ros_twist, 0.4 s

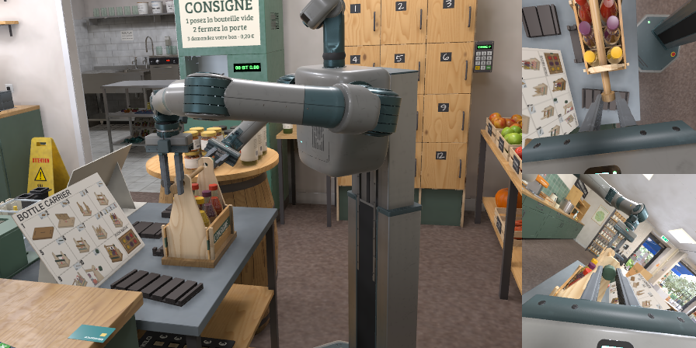R 329 -392 270, 59 81 0, 70 -51 50, 31. L 519 -131 271, -1 0 -100, -81 59 0, 29. Base. Camera 816 1316 724, -35 -89 -28, -92 38 -5

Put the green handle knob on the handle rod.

right_twist: {linear: {x: 0.000, y: 0.000, z: 0.000}, angular: {x: 0.00, y: 0.00, z: 0.00}}
right_gripper: {position: 0.000}
left_twist: {linear: {x: -0.007, y: -0.012, z: 0.002}, angular: {x: 0.00, y: 0.00, z: 0.00}}
left_gripper: {position: 0.000}
cmd_vel: {linear: {x: 0.000, y: 0.000}, angular: {z: 0.000}}
